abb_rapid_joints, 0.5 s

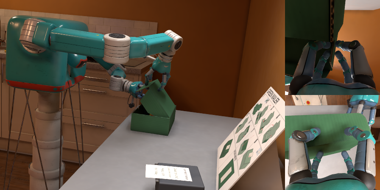R joints 83 29 -61 69 106 -90 20, 492 -32 192, -25 34 -91, 80 59 0, 70, tips 0 -42 124, 41 0 123, 0 41 123, -42 0 123. L joints 41 40 -73 119 -36 -65 46, 489 83 117, 94 -33 -11, 16 68 -72, 19, tips 0 17 123, 15 0 122, 0 -16 123, -17 0 122. Torso joints 435. Base. Camera 547 -1447 433, -7 98 -21, 99 9 9
T_ROB_R: MoveAbsJ [83.2,29.1,-61.0,69.1,105.8,-89.7,19.8], vmax, fine, tool0;
T_ROB_R: g_MoveTo 69.9;
T_ROB_R: Set_thumb [0.0,-41.9,123.7];
T_ROB_R: Set_index [41.3,0.0,123.4];
T_ROB_R: Set_middle [0.0,41.4,123.0];
T_ROB_R: Set_ring [-41.9,0.0,123.0];
T_ROB_L: MoveAbsJ [41.2,40.1,-73.3,119.5,-36.2,-64.6,45.8], vmax, fine, tool0;
T_ROB_L: g_MoveTo 19.5;
T_ROB_L: Set_thumb [0.0,17.4,123.0];
T_ROB_L: Set_index [15.0,0.0,122.2];
T_ROB_L: Set_middle [0.0,-15.5,122.6];
T_ROB_L: Set_ring [-17.4,0.0,121.8];
Set_torso [434.5];
Set_base [0.0,0.0,0.0];

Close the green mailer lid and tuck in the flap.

T_ROB_R: MoveAbsJ [83.2,29.1,-61.0,69.2,105.8,-89.6,19.9], vmax, fine, tool0;
T_ROB_R: g_MoveTo 70.1;
T_ROB_R: Set_thumb [0.0,-41.9,123.6];
T_ROB_R: Set_index [42.2,0.0,123.2];
T_ROB_R: Set_middle [0.0,41.6,123.0];
T_ROB_R: Set_ring [-42.3,0.0,123.0];
T_ROB_L: MoveAbsJ [35.4,45.4,-75.4,129.6,-41.5,-68.7,44.9], vmax, fine, tool0;
T_ROB_L: g_MoveTo 31.4;
T_ROB_L: Set_thumb [0.0,22.4,123.0];
T_ROB_L: Set_index [22.0,0.0,123.2];
T_ROB_L: Set_middle [0.0,-22.5,122.6];
T_ROB_L: Set_ring [-21.2,0.0,123.2];
Set_base [0.2,0.0,0.0];
